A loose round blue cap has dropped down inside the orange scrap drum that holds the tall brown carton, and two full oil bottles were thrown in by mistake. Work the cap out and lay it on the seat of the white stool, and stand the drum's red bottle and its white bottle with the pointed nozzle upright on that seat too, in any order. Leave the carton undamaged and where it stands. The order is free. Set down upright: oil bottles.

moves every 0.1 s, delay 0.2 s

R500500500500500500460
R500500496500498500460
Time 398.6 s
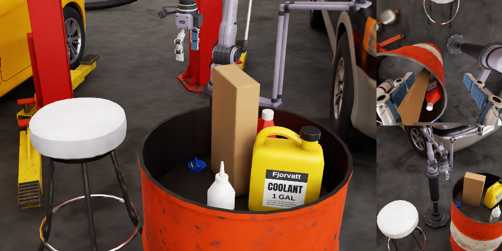C528 R499635630500600499542501591106

R501501490499494500460
R501502483498489500471
R501503476497485500500
R502503472497483501500
R502503470497482501500
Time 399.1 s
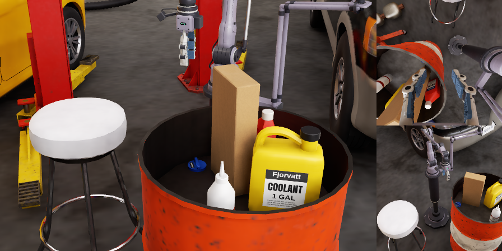C528 R499636625500600498530502595060

R501503469496481501500
R501504468496481500500
R502504467496482501500
R502504468496482501500
R502503468496482501500
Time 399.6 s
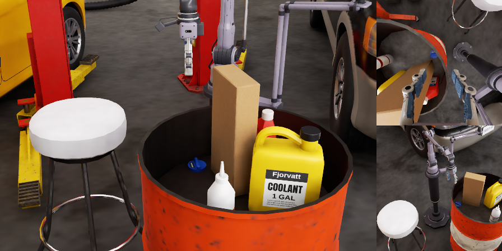C528 R499638608500600491496509600060

R502503467496482501500
R502504466496482502500
R502504466496482502500
R502504467495482501500
R503504466495482502500
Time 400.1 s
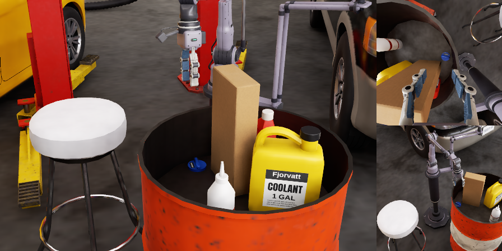C528 R500639590501599485462514591060

R503504465495482503500
R503504465495482502500
R503505465495482502500
R504505465495482503500
R505505464495482504500
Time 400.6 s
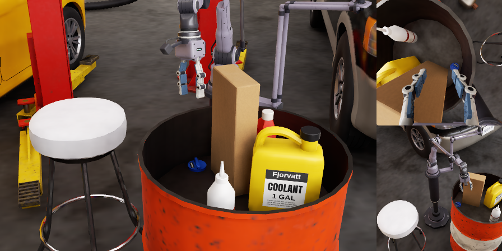C528 R502642569504597477430520569060

R505505464495483504500
R506505464494483504500
R508506463493483504500
R510507463493483505500
R511508464493484506500
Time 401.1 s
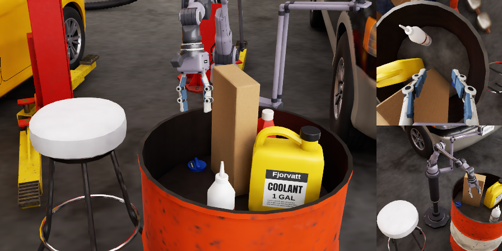C528 R504644551506595470412519543060

R515509463492485506500
R518510463492485507500
R521511463492486508500
R523512465491487509500
R521510471492490508500
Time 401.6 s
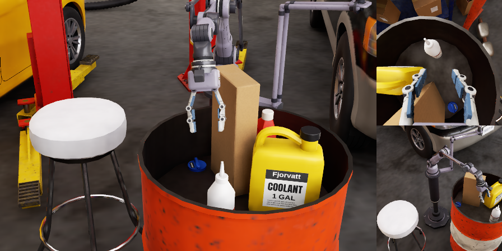C528 R512649530505591459401511513060

R517508479494493506500
R511505487496495504500
hold
hold
hold
